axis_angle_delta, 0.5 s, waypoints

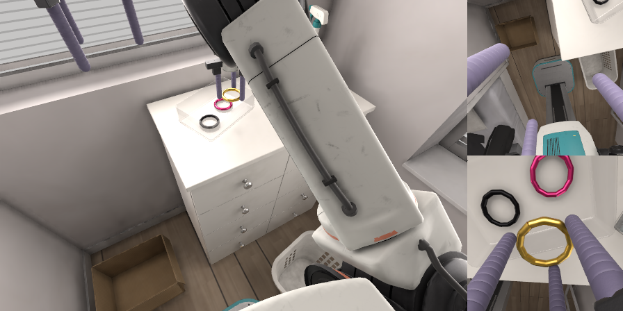R 699 -343 108, 0 -1 -100, 80 -60 0, 71. L 593 -24 372, 0 0 -100, 0 -100 0, 116. Camera 125 -38 548, 57 -31 -76, -48 -88 0

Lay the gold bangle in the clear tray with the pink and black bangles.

right position: 1.2 1.4 0.1; rotation: 0.11 -0.29 0.95 2.1; gripper: 6.9
left position: -0.1 0.0 0.0; rotation: -0.84 -0.54 -0.03 0.1
